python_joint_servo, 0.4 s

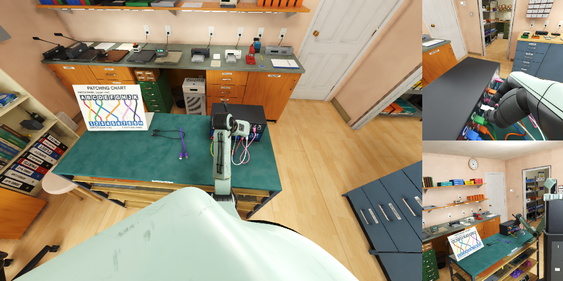R joints -58 23 112 -30 -103 87, 476 466 1005, 18 53 -83, 85 -51 -15, 1, tips 21 41 149, 21 70 150, 9 54 78, -13 51 69. Torso joints 633. Base. Head 59 52. Camera 69 64 1606, 32 53 -79, 86 -51 0
arm.servo_j([-1.020, 0.402, 1.957, -0.530, -1.795, 1.523])
arm.gripper.move(0.001)
arm.move_thumb(0.021, 0.041, 0.149)
arm.move_index(0.021, 0.070, 0.150)
arm.move_middle(0.009, 0.054, 0.078)
arm.move_ring(-0.013, 0.051, 0.069)
torso.move(0.633)
base.move(0.000, 0.000, 0.000)
head.move(1.030, 0.907)

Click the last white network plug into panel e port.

arm.servo_j([-1.018, 0.410, 1.943, -0.528, -1.789, 1.525])
arm.gripper.move(0.000)
arm.move_thumb(0.022, 0.050, 0.146)
arm.move_index(0.022, 0.061, 0.147)
arm.move_middle(0.009, 0.054, 0.077)
arm.move_ring(-0.013, 0.052, 0.068)
